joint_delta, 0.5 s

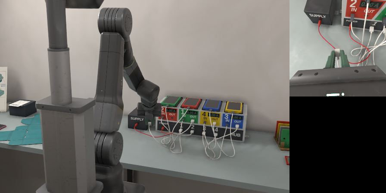R joints 0 24 107 25 19 -35, 530 -29 112, 53 13 -84, 24 -97 0, 15. Torso joints 451. Base. Camera -848 -440 641, 92 29 -27, 31 -95 1

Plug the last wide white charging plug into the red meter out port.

R546596362363521689485 B500500500
